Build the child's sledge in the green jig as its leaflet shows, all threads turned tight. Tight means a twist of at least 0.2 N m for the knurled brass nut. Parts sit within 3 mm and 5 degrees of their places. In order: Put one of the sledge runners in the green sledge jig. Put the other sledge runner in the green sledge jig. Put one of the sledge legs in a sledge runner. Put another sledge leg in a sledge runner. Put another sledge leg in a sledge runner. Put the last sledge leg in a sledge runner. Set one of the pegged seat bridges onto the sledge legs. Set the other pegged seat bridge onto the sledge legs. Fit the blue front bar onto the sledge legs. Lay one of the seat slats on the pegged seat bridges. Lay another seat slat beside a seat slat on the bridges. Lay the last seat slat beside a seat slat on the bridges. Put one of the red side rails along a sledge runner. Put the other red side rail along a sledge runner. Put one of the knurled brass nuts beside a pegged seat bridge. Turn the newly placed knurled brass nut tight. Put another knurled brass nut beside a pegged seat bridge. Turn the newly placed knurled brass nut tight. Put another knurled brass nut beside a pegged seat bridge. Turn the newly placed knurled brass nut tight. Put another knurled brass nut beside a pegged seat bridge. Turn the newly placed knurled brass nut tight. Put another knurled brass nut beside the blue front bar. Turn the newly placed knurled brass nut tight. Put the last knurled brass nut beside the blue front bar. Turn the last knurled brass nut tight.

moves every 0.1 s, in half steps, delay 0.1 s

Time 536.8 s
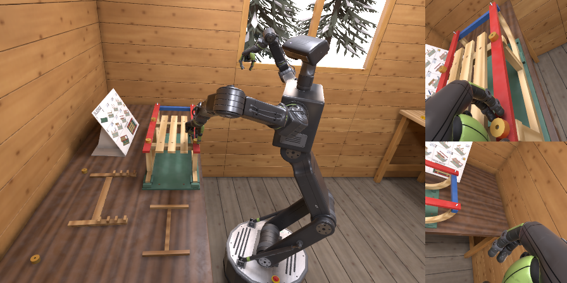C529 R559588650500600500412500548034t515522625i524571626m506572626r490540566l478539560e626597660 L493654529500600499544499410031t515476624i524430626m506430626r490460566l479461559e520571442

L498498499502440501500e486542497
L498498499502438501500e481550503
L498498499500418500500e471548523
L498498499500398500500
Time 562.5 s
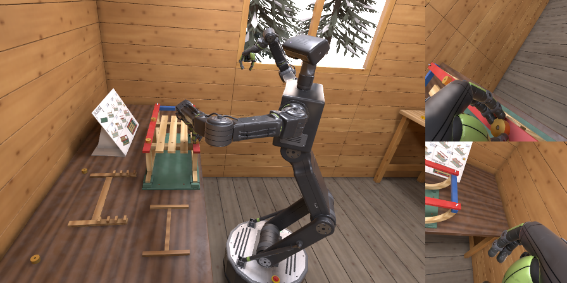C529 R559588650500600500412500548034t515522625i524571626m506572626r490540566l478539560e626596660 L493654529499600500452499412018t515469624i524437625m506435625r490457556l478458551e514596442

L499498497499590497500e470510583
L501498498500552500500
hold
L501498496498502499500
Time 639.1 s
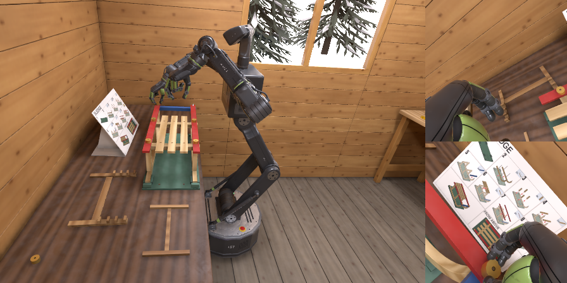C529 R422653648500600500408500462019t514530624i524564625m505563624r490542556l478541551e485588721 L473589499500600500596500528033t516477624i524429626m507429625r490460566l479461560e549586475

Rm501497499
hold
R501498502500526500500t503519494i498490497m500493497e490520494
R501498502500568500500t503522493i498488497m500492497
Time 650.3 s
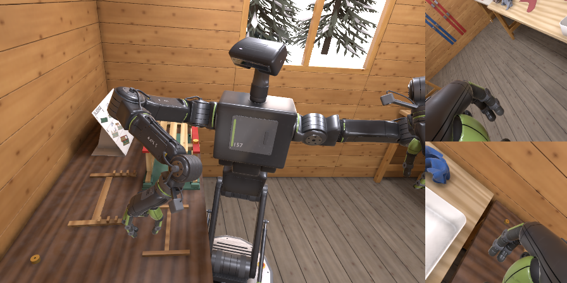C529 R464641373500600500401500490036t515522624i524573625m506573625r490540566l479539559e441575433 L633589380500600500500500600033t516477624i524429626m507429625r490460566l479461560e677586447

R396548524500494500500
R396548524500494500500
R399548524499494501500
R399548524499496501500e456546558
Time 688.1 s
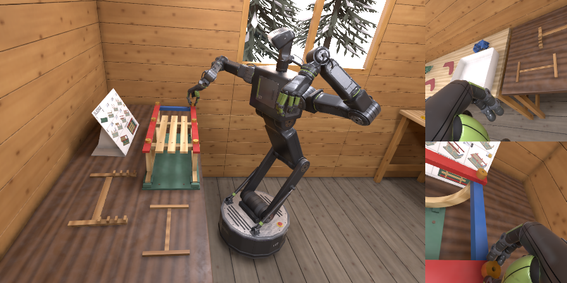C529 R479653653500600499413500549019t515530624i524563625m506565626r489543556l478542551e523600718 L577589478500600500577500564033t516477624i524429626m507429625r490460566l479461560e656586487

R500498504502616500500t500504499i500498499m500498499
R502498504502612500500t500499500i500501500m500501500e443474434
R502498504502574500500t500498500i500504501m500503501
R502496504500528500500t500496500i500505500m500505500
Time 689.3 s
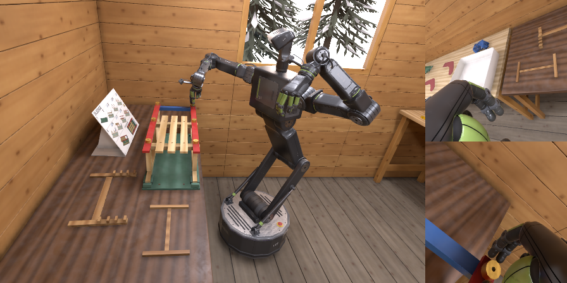C529 R479653653500600500481500598032t515523625i524570626m507570626r490539564l478540559e505592699 L577589478500600500577500564033t516477624i524429626m507429625r490460566l479461560e656586487

Rr500501502l501499501
hold
R502498502500480500500
R502498500500434500500
R502498502500398500500
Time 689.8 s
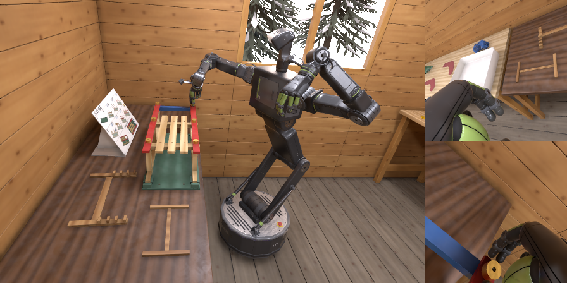C529 R479653653500600500476500597032t515523625i524570626m507570626r491540566l479539560e506593700 L577589478500600500577500564033t516477624i524429626m507429625r490460566l479461560e656586487

R504498502498386500500
R504498502498386500500
R502498502498388502500
R502498500498392502500
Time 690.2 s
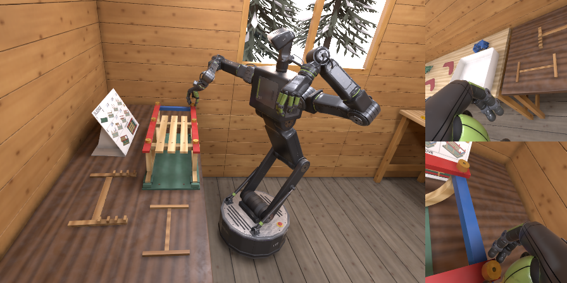C529 R479653653501600500414501551032t515523625i524570626m507570626r491540566l479539560e519598715 L577589478500600500577500564033t516477624i524429626m507429625r490460566l479461560e656586487

R502498500500396502500
R502498500498400500500
R500498502498406500500e568528523
R500498502498412500500
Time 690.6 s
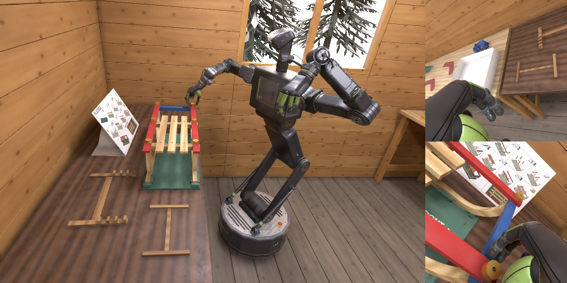C529 R479653653501600501403501477032t515523625i524570626m507570626r491540566l479539560e540605726 L577589479500600500577500564033t516477624i524429626m507429625r490460566l479461560e656586487

R498498500496414500500
R498500502496414500500
R498498502498416500500e484500495
R498498500498412500500
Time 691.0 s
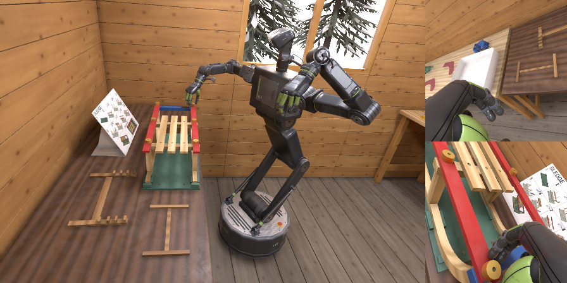C529 R479653653500600500436501423032t515523625i524570626m507570626r491540566l479539560e545607728 L577589479500600500577500564033t516477624i524429626m507429625r490460566l479461560e656586487

R500498500498404500500
R500498500500398500500
R500498500500392500500
R500500500500386500500
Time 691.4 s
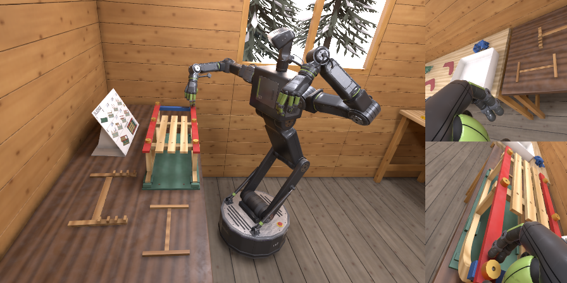C529 R479653654500600500500500400032t515523625i524570626m507570626r491540566l479539560e534604724 L577589479500600500577500564033t516477624i524429626m507429625r490460566l479461560e656586487

R500500500500384500500
R500498500500384500500
R500498500500384500500e425468429
R502498500500384500500
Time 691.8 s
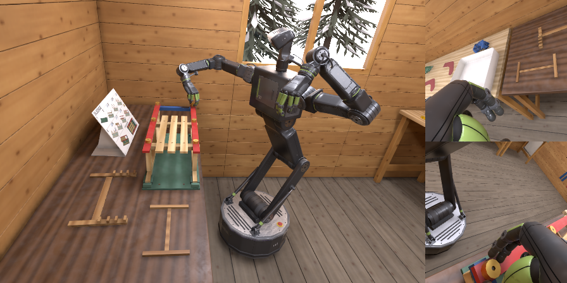C529 R479653654500600500575500434032t515523625i524570626m507570626r491540566l479539560e516597712 L577589479500600500577500564033t516477624i524429626m507429625r490460566l479461560e656586487

R500496502502384502500
R502498502502384500500t500506500i500494500m500494500e456482441
R502500502502384500500
R500498502502398502500i500494500m500494500
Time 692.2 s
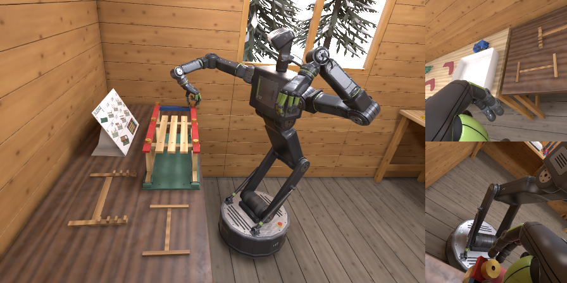C529 R479653654500600499599500513030t515524625i524569626m507569626r491540566l479539560e505592699 L577589478500600500577500564033t516477624i524429626m507429625r490460566l479461560e656586487

R500498502502440502500t500505500i500495500m500495500
Rt500503499i499498499m500497499
R500500502500498500500t500507498i499495499m499495498r499500498l500500498
R500500502500500500500t501512496i499494497m499494496r500500497l500500497
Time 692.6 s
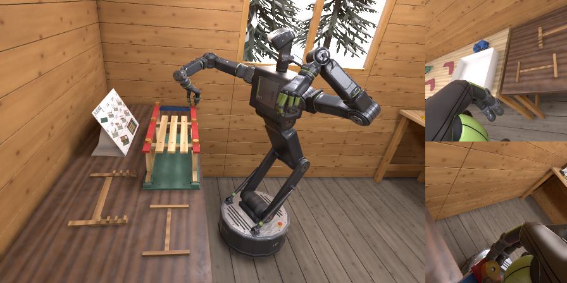C529 R479653654500600500582500557021t515528625i524564626m507565626r491540566l479539560e502591695 L577589478500600500577500564033t516477624i524429626m507429625r490460566l479461560e656586487

Rt501513496i499493498l501500497
R502498502500514500500t501513496i499492497m500493497r500500497l501500497
R502498502500556500500i499492498r500500497e507502512
R502498502500596500500t501512497l500500498
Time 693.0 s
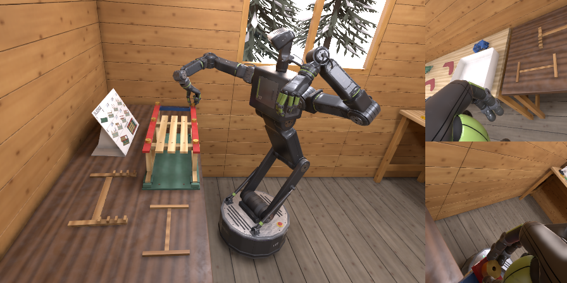C529 R479653654500600500584500554019t515530624i524564625m506564625r491540563l479539557e502591695 L577589478500600500577500564033t516477624i524429626m507429625r490460566l479461560e656586487

R502498502500614502500t501510498i499494499m500494498r500500497l500500498
R504498502500616502500t501509498l500500498e540512553
R502498500498616500500r500500497l500501498
R502500500498614500500t502511497m500493498r500501498l500501498
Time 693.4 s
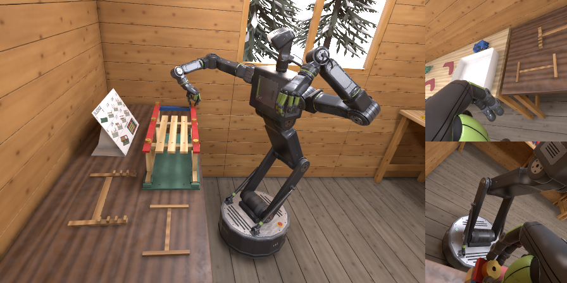C529 R479653654500600501598501480019t514529624i524563626m506565625r491540559l479539554e508594703 L577589479500600500577500564033t516477624i524429626m507429625r490460566l479461560e656586487

R502500500500616500500t501509498m500494499
R502498500500616502500t501510497m500494498r499501499l500501499
R502500500500616502500t502512497r499501499l500501499
R500500498500614500500m499493497e590540550
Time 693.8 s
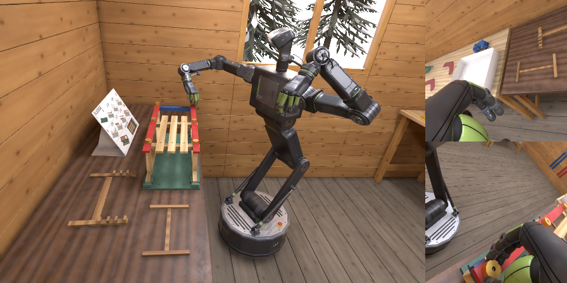C529 R479653654500600501549501413019t515529624i524563626m507564626r490541558l479540552e523599717 L577589479500600500577500564033t516477624i524429626m507429625r490460566l479461560e656586487

R500498498498608500500r500501499l500501499
R500498498498602500500t502513497i498493498r500501499
R500500498500596500500t501512497i499494498m500494498
R500498498500590500500t501513496i499493498r500501499e541512513
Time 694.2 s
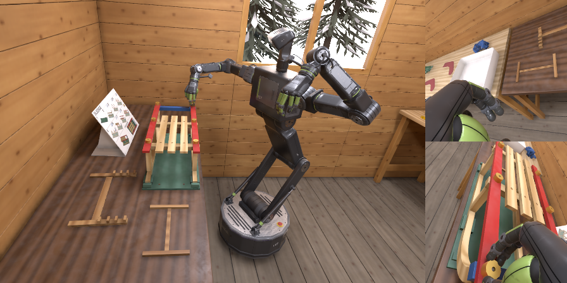C529 R479653654500600500472500404019t515529624i524563626m506564625r490542556l478542551e540606726 L577589479500600500577500564033t516477624i524429626m507429625r490460566l479461560e656586487

R500498498500586500500
R498500498500586500500
R498500500500586500500t503514496
R498498500500588500500e465494488
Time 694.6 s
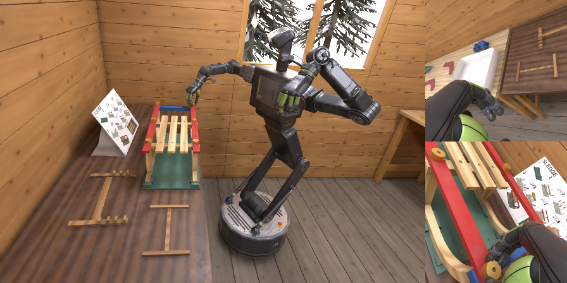C529 R479653653500600500420500441019t514529624i524562625m506564625r490543556l478542551e545607728 L577589479500600500577500564033t516477624i524429626m507429625r490460566l479461560e656586487

R498498500500594500500
R498498500502598500500
R498500500502604500500
R498500500502610500500
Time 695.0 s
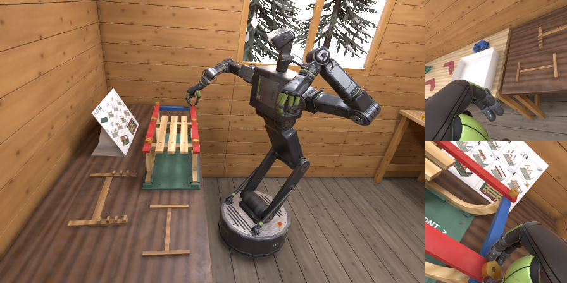C529 R479653653500600500400500504019t515529624i524562625m506564626r490543556l478542551e534603724 L577589479500600500577500564033t516477624i524429626m507429625r490460566l479461560e656586487

R500498502502614500500
R500498502502616500500t502510497i499496498m500495498e406462416
R500498502502616498500t501503499i500499499m500498499
R500498502502610498500t500499500i500501500m500501500
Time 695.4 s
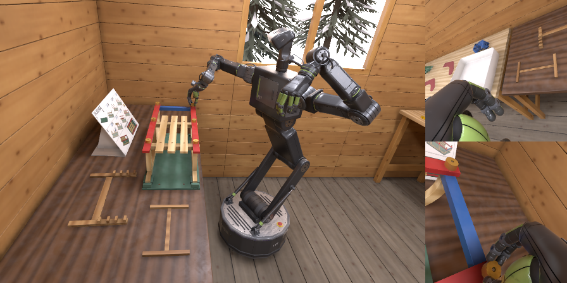C529 R479653653499600499435500576019t515529624i524562625m506564626r490543556l478542551e512596708 L577589478500600500577500564033t516477624i524429626m507429625r490460566l479461560e656586487

R502498502502570498500t500497500i500504500m500503500e469490462
R502498502500526500500t500495500i500506501m500505500
Rt500494500i500507500m500505499r500500503l500498504
Rt500497500r500499503l500499503
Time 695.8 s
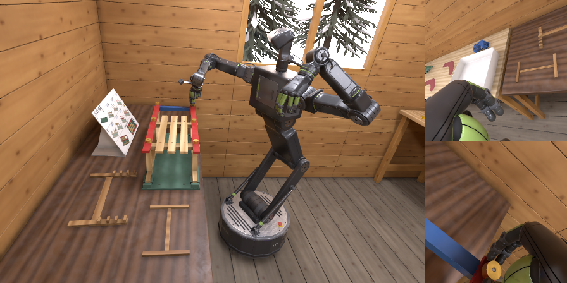C529 R479653653499600500481500598025t515526624i524565625m507567626r490543556l478542551e505593699 L576589478500600500577500564033t516477624i524429626m507429625r490460566l479461560e656586487

Ri499502500m500501500r500498507l501498506
Rr500499504
R502500500500474498500l500500503
R502500500500430498500r500500502l500500502
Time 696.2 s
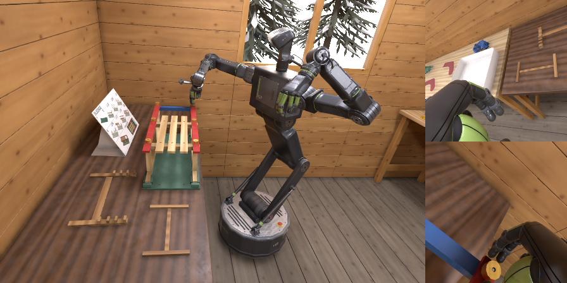C529 R479653653499600500481500598032t515523624i524570625m507571625r490541562l479539556e505593699 L577589478500600500577500564033t516477624i524429626m507429625r490460566l479461560e656586487

R504498502500398500500l500500502
R504496504498386500500r500500502
R504498502498386500500r500500502
R502498502498388502500
